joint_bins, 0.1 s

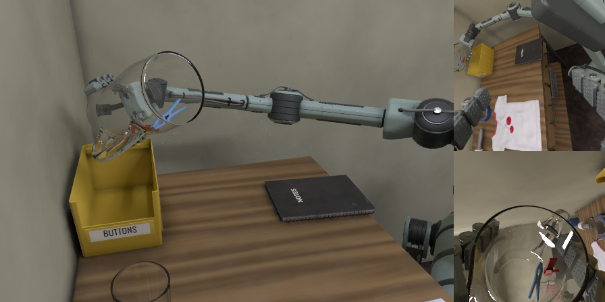R joints 48 86 -29 49 -12 61 37, 583 -705 245, 92 37 14, -6 47 -88, 95. L joints 117 37 -53 90 -34 92 -50, 343 26 411, -21 -75 -63, -73 55 -41, 116. Torso joints 197. Camera 1000 -213 476, -77 -46 -44, -51 86 0

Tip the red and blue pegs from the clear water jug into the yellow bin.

123 131 127 131 138 125 131 188 128 128 128 128 128 128 128 255 128
